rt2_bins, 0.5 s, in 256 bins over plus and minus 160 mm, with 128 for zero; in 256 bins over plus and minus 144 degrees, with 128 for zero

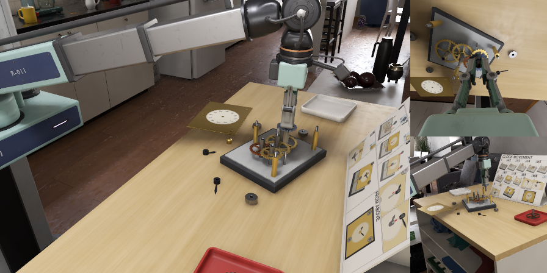R 817 223 148, 0 0 -100, 18 -98 0, 11. Base. Camera 996 -444 489, -44 75 -50, 87 50 -1

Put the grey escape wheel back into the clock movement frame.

0 129 129 121 128 128 128 255 128 128 128
